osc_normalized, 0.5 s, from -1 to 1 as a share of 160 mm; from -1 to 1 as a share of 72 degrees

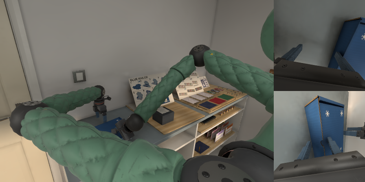R 719 214 57, 64 27 -72, 66 27 70, 55. L 938 263 60, 0 0 -100, -97 -22 0, 110. Base. Camera 5 413 604, 85 -39 -34, -42 -91 -1

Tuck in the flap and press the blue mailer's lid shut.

[-0.024, -0.014, 0.105, 0.000, 0.000, 0.000, 0.00, 0.002, 0.002, -0.002, 0.000, 0.000, 0.000, -1.00, 0.000, 0.000, 0.000]
